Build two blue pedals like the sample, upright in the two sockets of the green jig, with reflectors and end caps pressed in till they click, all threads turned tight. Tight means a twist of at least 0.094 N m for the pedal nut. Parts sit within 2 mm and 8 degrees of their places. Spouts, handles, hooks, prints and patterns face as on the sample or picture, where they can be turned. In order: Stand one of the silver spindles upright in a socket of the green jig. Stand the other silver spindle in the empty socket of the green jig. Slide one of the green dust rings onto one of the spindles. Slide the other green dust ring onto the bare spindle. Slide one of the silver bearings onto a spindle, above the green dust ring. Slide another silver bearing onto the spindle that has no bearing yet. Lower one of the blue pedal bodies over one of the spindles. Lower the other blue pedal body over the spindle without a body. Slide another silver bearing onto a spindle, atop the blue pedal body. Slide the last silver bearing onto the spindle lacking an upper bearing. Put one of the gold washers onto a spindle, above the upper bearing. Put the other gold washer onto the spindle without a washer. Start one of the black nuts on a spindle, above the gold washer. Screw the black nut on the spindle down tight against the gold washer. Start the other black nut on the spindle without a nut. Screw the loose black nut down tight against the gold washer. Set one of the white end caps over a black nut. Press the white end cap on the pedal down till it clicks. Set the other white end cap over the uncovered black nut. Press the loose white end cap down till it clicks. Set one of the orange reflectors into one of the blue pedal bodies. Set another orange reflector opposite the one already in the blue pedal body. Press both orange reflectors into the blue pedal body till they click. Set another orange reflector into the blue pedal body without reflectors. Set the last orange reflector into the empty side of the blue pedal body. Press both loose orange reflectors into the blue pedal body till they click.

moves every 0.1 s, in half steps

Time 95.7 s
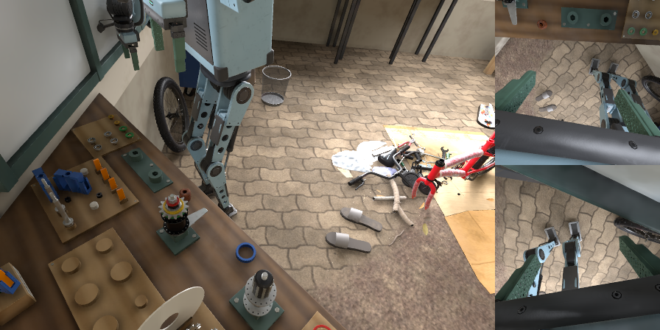C544 R395637532500600500445500583110e398608604 L464571408500600500445500584110e541516402

hold
B500501500
B501503501
B501506502
B502509504
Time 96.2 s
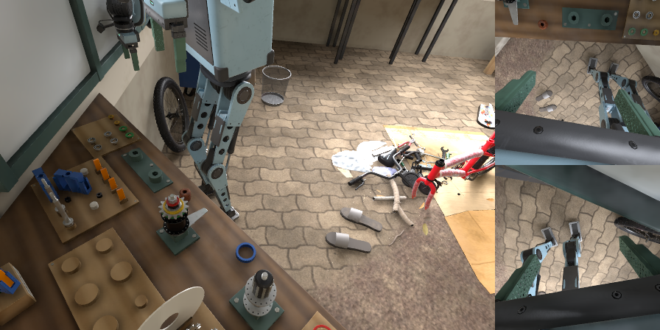C544 R396637532500600500444500583110e399608603 L464571408500600500445500584110e542516401

B503512505
B504515506
B504517507
B505520508
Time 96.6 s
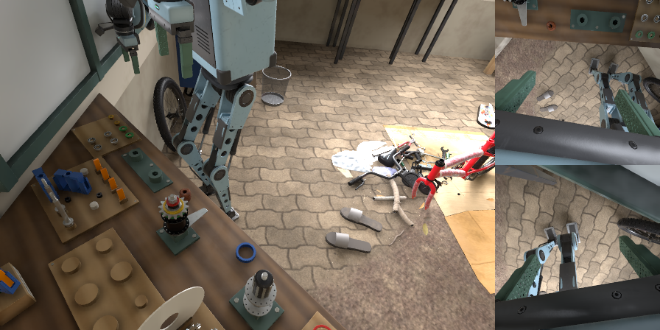C544 R398637524500600500443500582110e399608596 L469571401500600500444500583110e546516396

B505523509
B506525510
B506527511
B507529511
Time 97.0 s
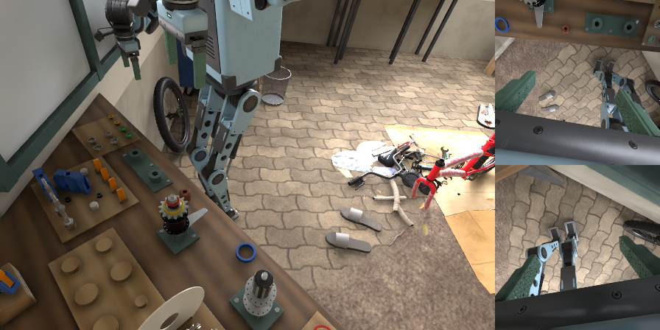C544 R401637513500600500441500581110e401608583 L475571392500600500442500581110e554516388

B507532512
B507533513
B508535514
B508536514
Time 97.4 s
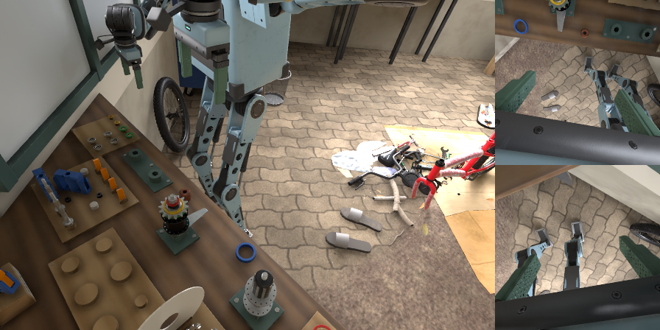C544 R408637495500600500438500578110e404608567 L487571377500600500438500579110e564516378

B509537514
B509538515
B509540516
B509540516
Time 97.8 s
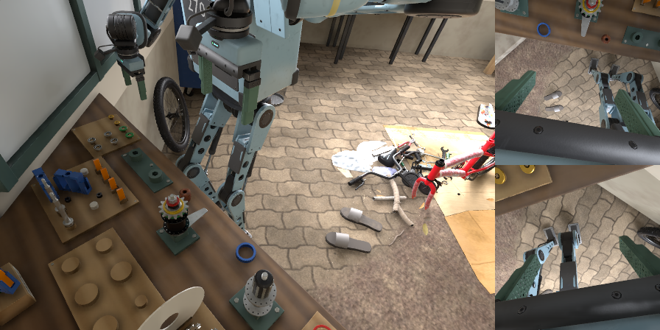C544 R415637476500600500434500575110e409608548 L499571362500600500435500576110e577516366

B509540516
B509540516
B509540515
B509540515
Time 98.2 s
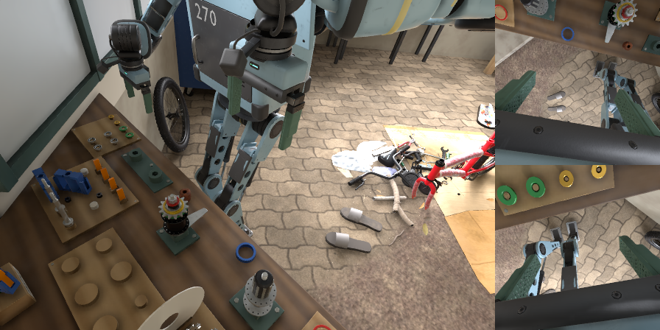C544 R424637457500600500431500572110e414608528 L514571347500600500431500573110e591516354

B509540515
B508539516
B508538515
B508536514
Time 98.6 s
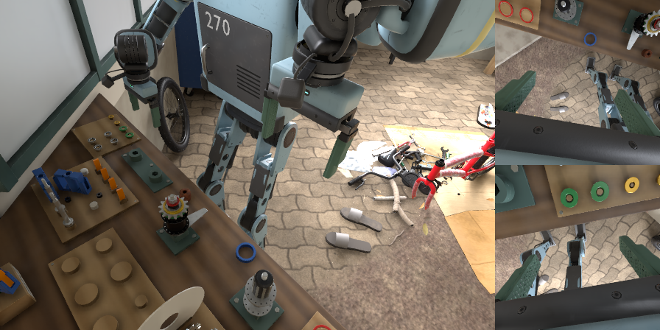C544 R433637441500600500428500569110e421608509 L527571334500600500428500570110e605516344

B508535514
B508534513
B508532513
B507529512
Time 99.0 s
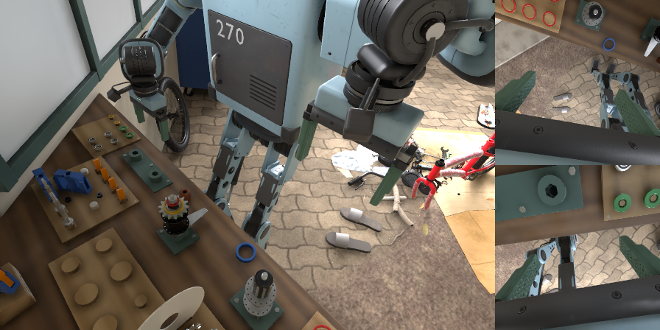C544 R442637425500600500425500566110e427608493 L540571322500600500426500567110e617516335

B506527511
B506525510
B505523509
B505521508
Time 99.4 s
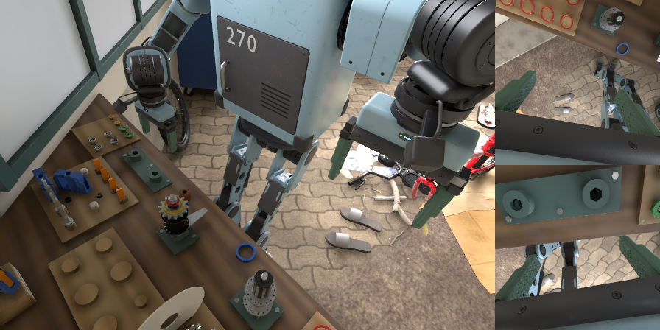C544 R450637411500600500423500563110e432608481 L552571312500600500423500564110e627516329

B504518507
B503515506
B503512504
B502509503
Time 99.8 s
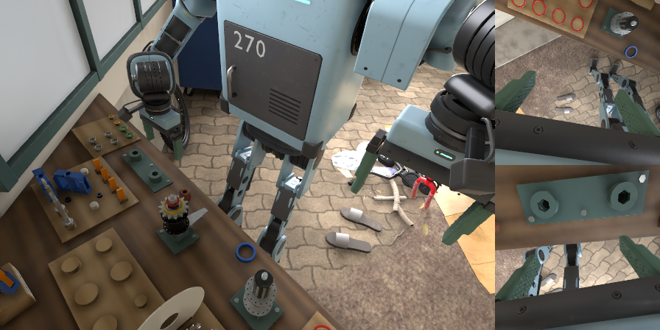C544 R455637404500600500422500562110e435608474 L558571307500600500422500563110e633516325

B502506503
B501503502
hold
hold
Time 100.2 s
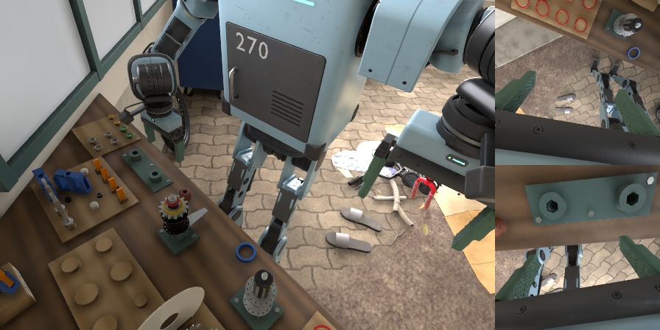C544 R456637402500600500421500562110e436608472 L560571306500600500422500562110e635516324

hold
hold
hold
R486486486500504500500e477484483
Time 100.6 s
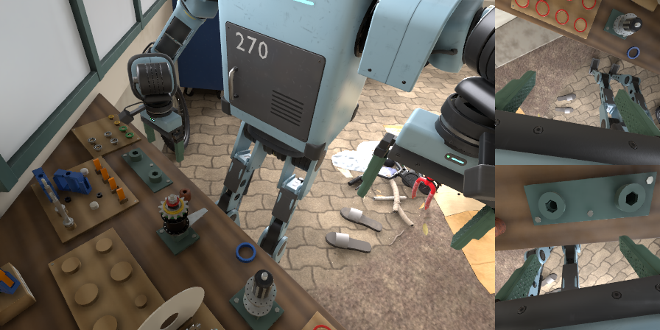C544 R456637403500600500421500562110e436608472 L560571306500600500422500562110e635516325

R469472469500506500500e453466466
R449464452500510500500e437450454
R440464440500512500500e434438448
R434464434500514500500e436432448
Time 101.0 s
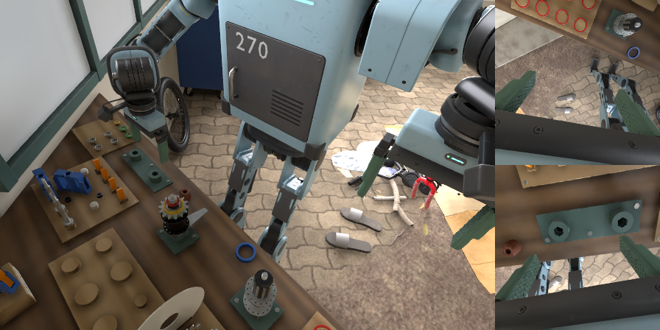C544 R446630394500600500426500567110e424599463 L560571306500600500422500562110e635516325

R432464434500514500460e442428450
R432468434500512500460e449428452
R432470432498512500460e457428453
R432470432498512500460e465430453
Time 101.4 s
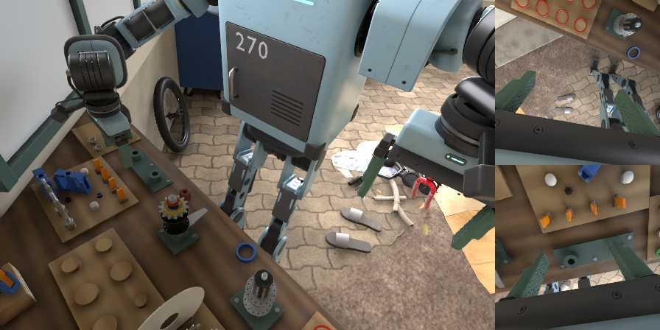C544 R431623379500600500433500574078e413583452 L560571306500600500422500562110e635516325

R430472434500514500460e482448451
R430472432500514500460
R432476432498512500473
R432480434498512500500
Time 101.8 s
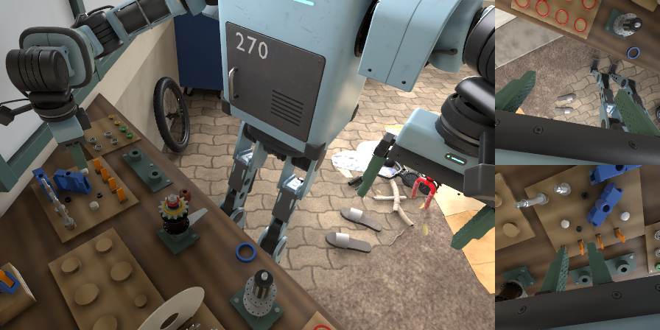C544 R415617365500600500440500580022e410575441 L560571306500600500422500562110e635516325

R434484436500512500500
R450492448500510500500
R467502465500508502500
R483504481
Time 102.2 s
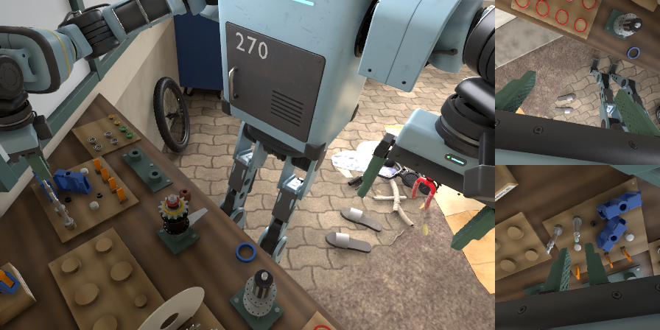C544 R404615355501600500446500584022e413570430 L560571306500600500422500562110e635516324

hold
hold
hold
hold
R498516502
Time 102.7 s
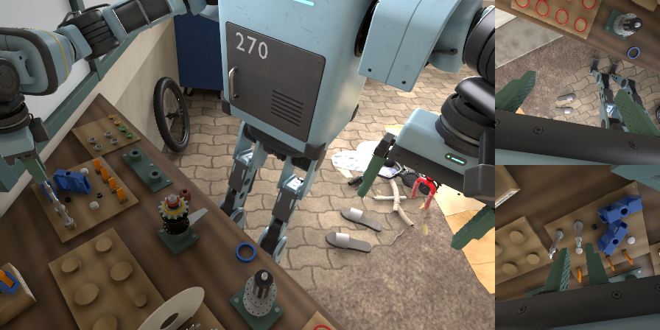C544 R403616354500600500447499585022e413570429 L560571306500600500422500562110e635516325

R496534502
R496550502
R498552500
R500546500
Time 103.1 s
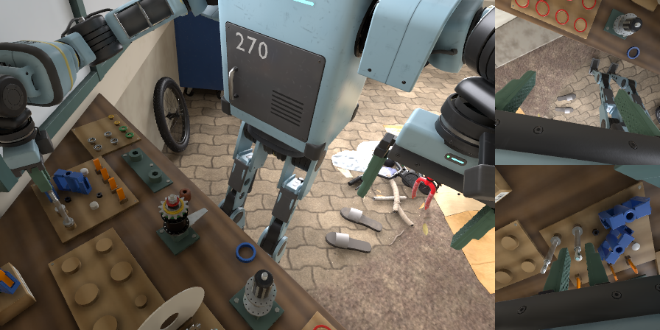C544 R402625354500600500447499585022e414574430 L560571306500600500422500562110e635516324

R500536500
R500522500
R500512500
hold
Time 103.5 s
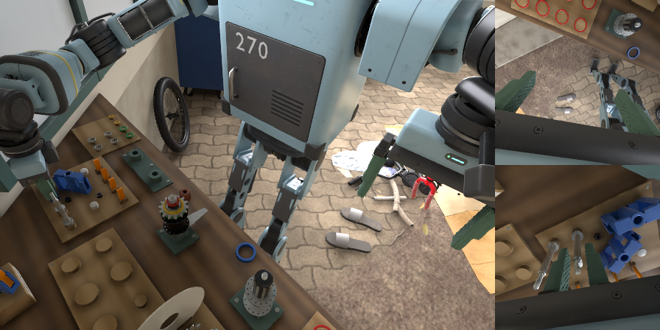C544 R402630354499600500447499585022e416576430 L560571306500600500422500562110e635516325

hold
R500500500500502498478
hold
R500500500500500500500
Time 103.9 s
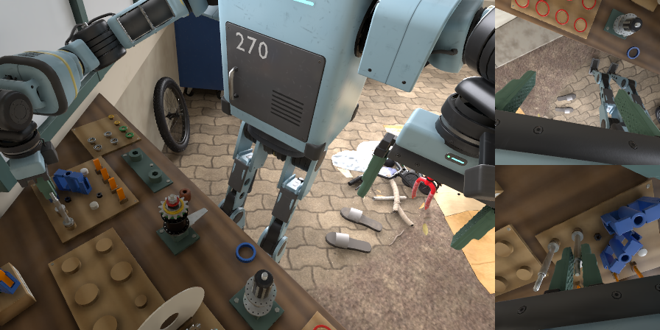C544 R402630354500600500448500585013e416576430 L560571306500600500422500562110e635516325

hold
hold
hold
R502474502
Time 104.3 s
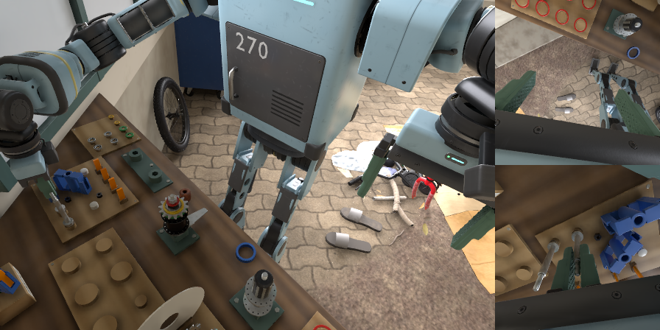C544 R402630354500600501448499585009e416576430 L560571306500600500422500562110e635516325

R508450506e486478510
R527436521
R551438538
R572454554500500500500
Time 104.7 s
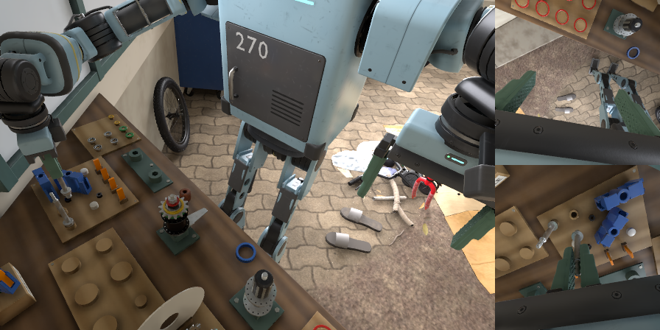C544 R408619358500600500448500585009e412573434 L560571306500600500422500562110e635516325

R582468563e480502551
R588486567e480496551
R590494565500500498500e483490545
R592506565e487492538
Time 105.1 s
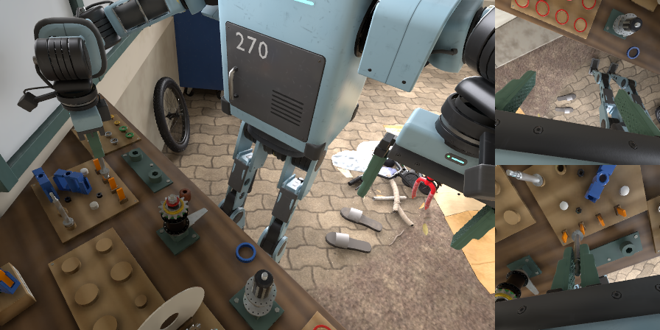C544 R429614373500600499448501585009e409573445 L560571306500600500422500562110e635516325

R592514567e495506534
R588526565e503522528
R582534559e509528522
R561542544
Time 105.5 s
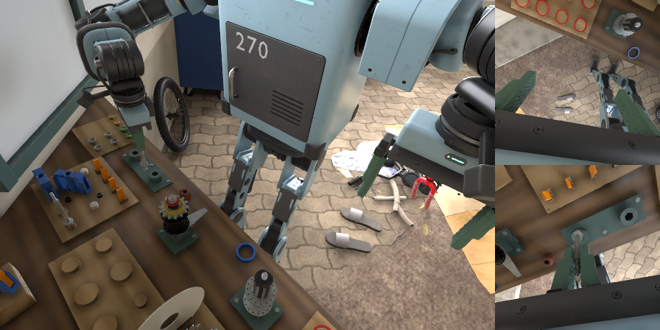C544 R448620386500600499447501585009e409576451 L560571306500600500422500562110e635516325

R533540525
R514526510
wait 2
R500500500
hold
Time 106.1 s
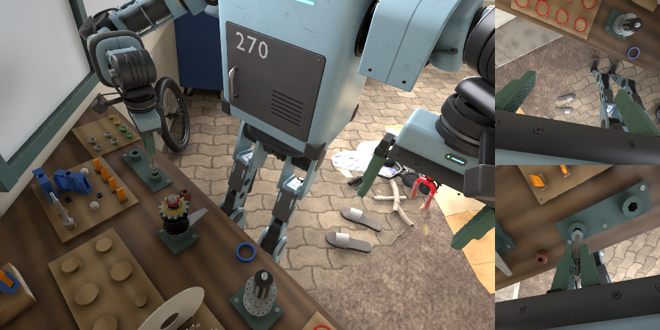C544 R450625388501600500448501585009e410579453 L560571306500600500422500562110e635516325

hold
R500512500
R502524500
R502530500
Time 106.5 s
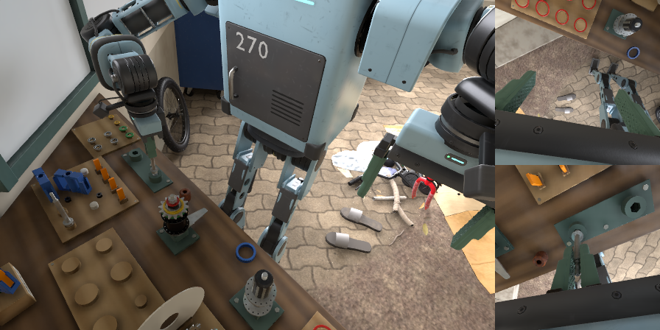C544 R451628388501600500448500585009e411580453 L560571306500600500422500562110e635516325

R500528500
R500516500
R500506500
hold
hold
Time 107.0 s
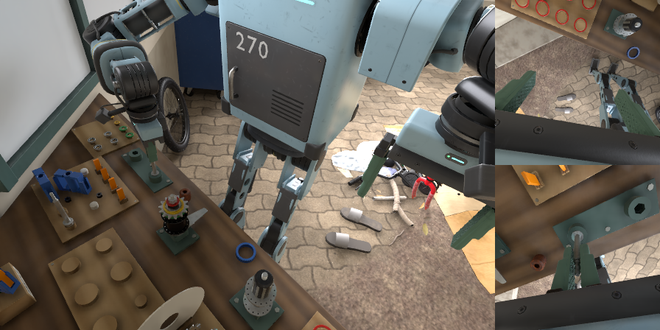C544 R451631388501600500447500585009e411581454 L560571306500600500422500562110e635516325

R500502500500500500513
hold
hold
hold
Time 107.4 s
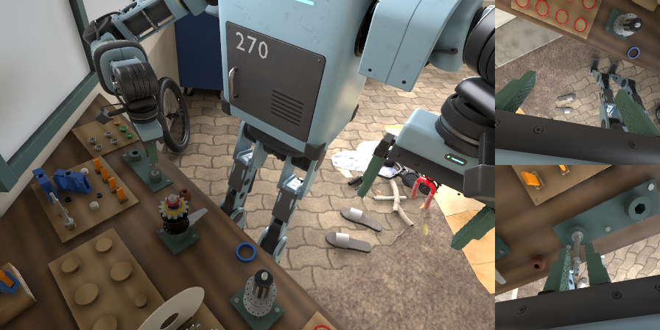C544 R450631388501600500447500585022e411582454 L560571306500600500422500562110e635516325

hold
hold
hold
R477492483
R451484462
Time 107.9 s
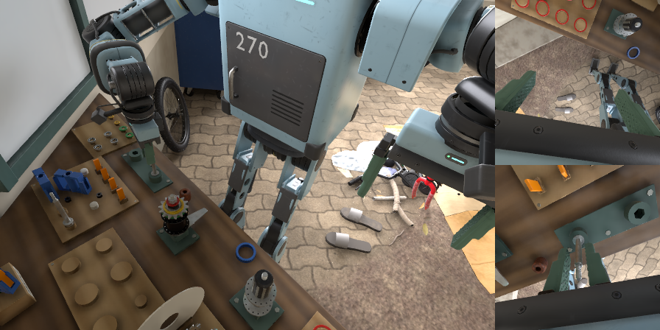C544 R449631387500600500447500585022e411581454 L560571306500600500422500562110e635516325

R434476444
R426470432
R424466424
R428466422
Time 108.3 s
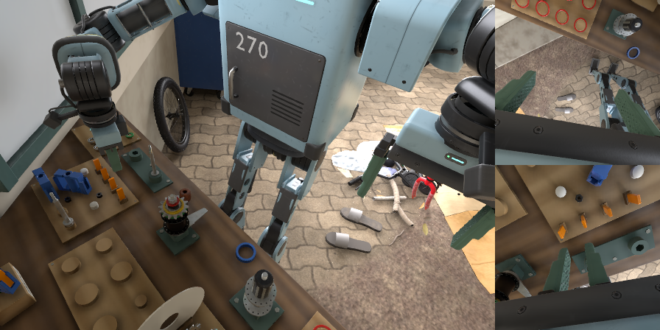C544 R431624371501600500448500585022e410576446 L560571306500600500422500562110e635516325

R433466420e502468438
R435466416
R437468416
R441472418
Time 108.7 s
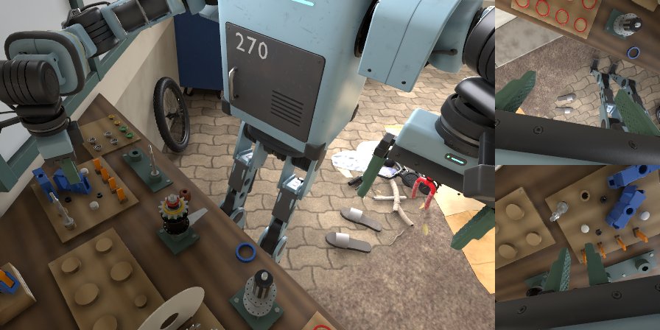C544 R417617354501600500448500585022e412570432 L560571306500600500422500562110e635516324

R454486435
R469500453
R485506478
hold
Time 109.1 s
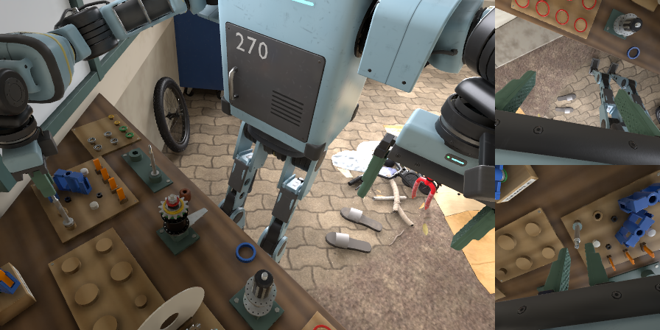C544 R411616345500600500448500585022e415566422 L560571306500600500422500562110e635516324

R500500500
hold
hold
hold
R500518500
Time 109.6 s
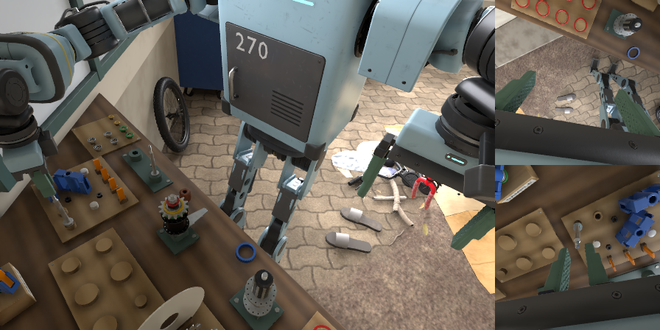C544 R411616345500600500448500585022e415566422 L560571306500600500422500562110e635516324

R500534500
R500548498
R500548498
R502544500
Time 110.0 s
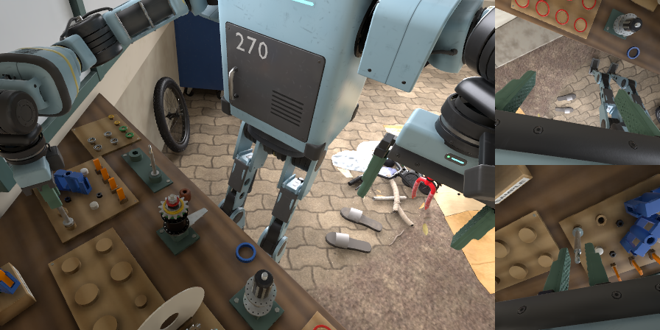C544 R411626345500600500448500585022e417570422 L560571306500600500422500562110e635516324

R500532500
R500520500
R500510500
R500504500
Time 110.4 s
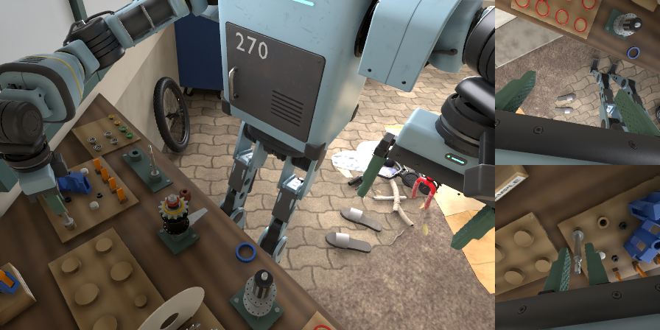C544 R411630345500600500448500585022e418572422 L560571306500600500422500562110e635516324

hold
R500500500500500500478
hold
hold
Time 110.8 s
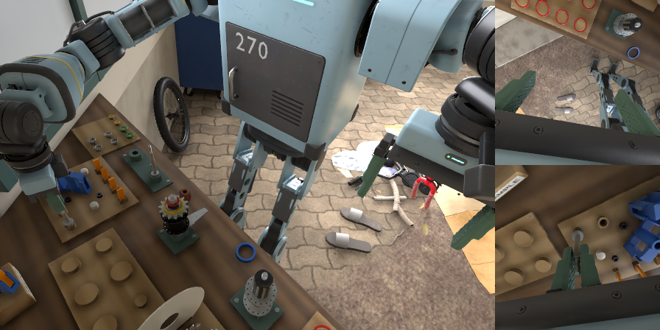C544 R411630345500600500448500585009e418572422 L560571306500600500422500562110e635516324

hold
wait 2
R500482502
R502464508e488480508
R509456532e475482531
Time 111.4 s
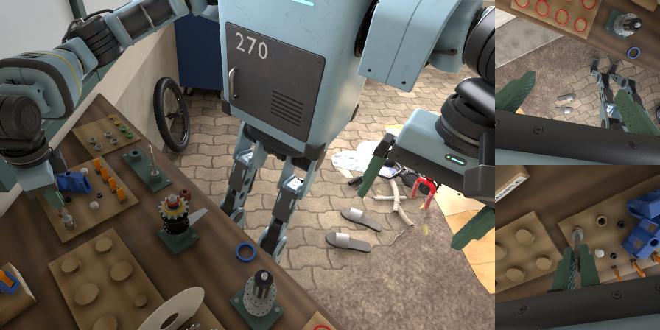C544 R411626346500600500448500585009e417571423 L560571306500600500422500562110e635516325

R518460559e466494557
R523466585
R527466595
R529470601
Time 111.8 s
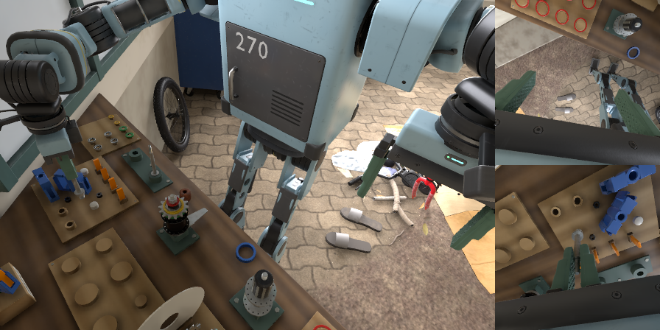C544 R415619359500600499448500585009e410570438 L560571306500600500422500562110e635516325

R531476605
R533482605
R531486603e481488589
R531496605502500500500e487484592
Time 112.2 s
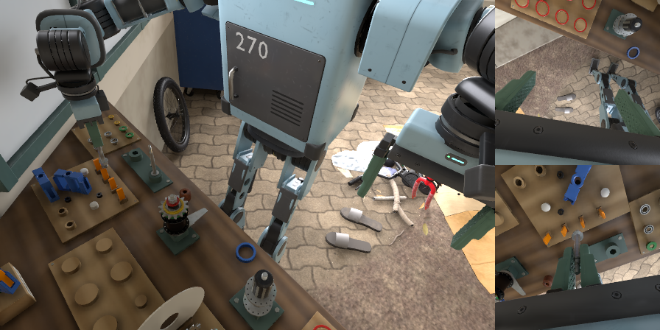C544 R423615381500600499448501585009e405569458 L560571306500600500422500562110e635516325

R531504605
R529520597
R527540587
R518548557
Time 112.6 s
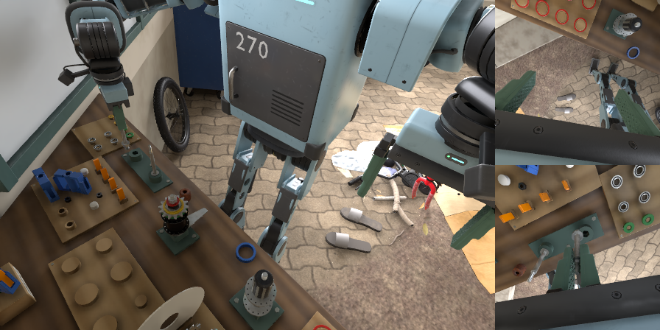C544 R429617402500600500448500585009e406567477 L560571306500600500422500562110e635516325

R509544528
R502528508
hold
R500500500
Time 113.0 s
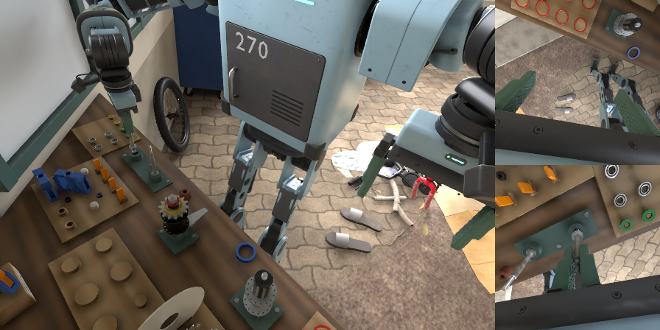C544 R431625408500600500448500585009e407568480 L560571306500600500422500562110e635516325

hold
hold
hold
R500510498
